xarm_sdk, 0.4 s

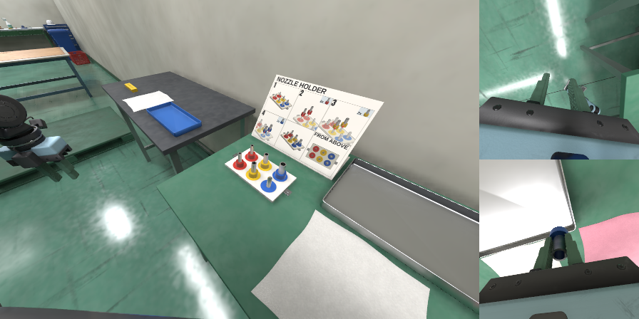R 276 -507 136, -1 -1 -100, -74 -67 1, 22. L 479 543 115, -1 0 -100, 27 -96 0, 35. Base. Head 3 43. Camera 188 4 477, 73 4 -68, 5 -100 0
right.set_servo_cartesian([276.3, -507.3, 136.3, 179.4, -0.2, -48.0])
right.set_gripper_position(173)
left.set_servo_cartesian([479.4, 543.0, 115.1, 179.9, 0.5, 15.6])
left.set_gripper_position(271)
base.move(0.0, 0.0, 0.0)
head.move(2.8, 42.9)

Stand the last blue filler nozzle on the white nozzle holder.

right.set_servo_cartesian([333.9, -421.2, 135.5, 180.1, -0.2, -47.0])
right.set_gripper_position(1)
left.set_servo_cartesian([479.6, 543.1, 115.0, 179.9, 0.5, 15.6])
base.move(0.0, 0.1, 0.0)
